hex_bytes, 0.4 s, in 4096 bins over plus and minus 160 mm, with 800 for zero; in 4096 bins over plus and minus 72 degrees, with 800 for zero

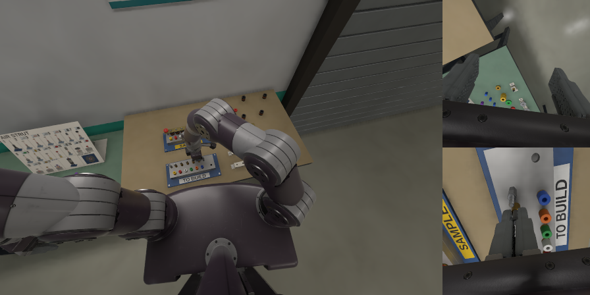R -123 779 344, 0 100 0, 23 0 -97, 7. L -490 557 6, 1 100 0, -37 1 -93, 94. Base. Camera 866, 0 89 46, 100 0 0

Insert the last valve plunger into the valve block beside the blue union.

7F9803868800800800FFF800800800800800800000800800800
